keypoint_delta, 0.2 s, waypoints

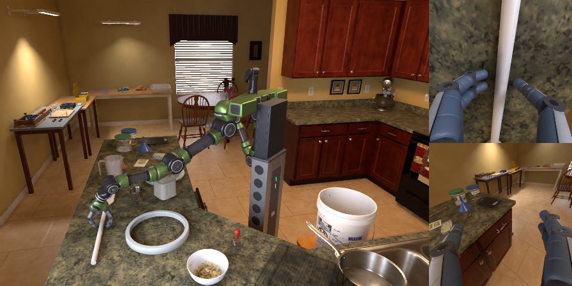R -29 697 2322, -75 28 60, 62 0 78, 126, tips 0 -75 146, 12 74 147, -12 74 147. L -577 925 1271, 0 100 0, -97 0 -23, 44, tips 0 31 145, 12 -30 147, -12 -30 147. Base. Camera 1859, 0 35 94, 100 -1 0

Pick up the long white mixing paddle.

R500500500 L499501500496501499505501501t500500500i500500500m500500500 B500500500
